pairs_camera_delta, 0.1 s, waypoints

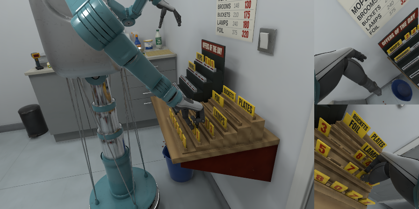R 142 83 767, 18 89 42, 98 -19 -2, 0, tips 15 38 125, 16 54 126, 7 43 74. L 74 -467 1176, 9 90 42, -98 15 -11, 96, tips 15 12 123, 21 -106 124, 4 -106 125. Base. Camera 479, -9 -90 -42

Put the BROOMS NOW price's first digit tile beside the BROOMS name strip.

R: position x=-3 y=-32 z=-14 rotation rx=+0.0 ry=+0.0 rz=+0.2 thumb thumb_x=+1 thumb_y=+7 thumb_z=-2 index index_x=+1 index_y=-7 index_z=-3 middle middle_x=+0 middle_y=+0 middle_z=-3 | L: position x=+0 y=+0 z=-1 | base forward=+0 left=+1 turn_left=+0.0
